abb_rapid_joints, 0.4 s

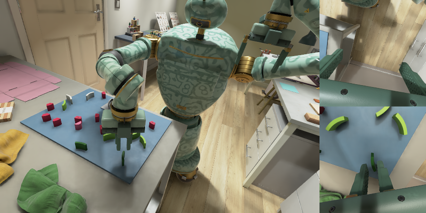R joints 107 11 -74 59 -146 127 151, 673 -91 832, -1 0 -100, -50 87 1, 18. L joints 151 53 -72 121 -104 154 -161, 344 227 1076, 0 0 -100, 0 100 0, 110. Torso joints 126. Base. Camera 977 78 1218, -81 -21 -55, -34 93 15
T_ROB_R: MoveAbsJ [107.1,11.3,-73.9,59.0,-145.7,127.1,150.9], vmax, fine, tool0;
T_ROB_R: g_MoveTo 18.1;
T_ROB_L: MoveAbsJ [150.9,53.1,-72.4,120.9,-103.9,153.8,-161.0], vmax, fine, tool0;
T_ROB_L: g_MoveTo 110.0;
Set_torso [125.7];
Set_base [0.0,0.0,0.0];

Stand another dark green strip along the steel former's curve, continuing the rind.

T_ROB_R: MoveAbsJ [107.1,9.8,-73.4,56.1,-146.4,126.2,152.8], vmax, fine, tool0;
T_ROB_L: MoveAbsJ [150.9,53.1,-72.3,120.9,-103.9,153.8,-161.0], vmax, fine, tool0;
Set_base [0.0,0.1,0.0];
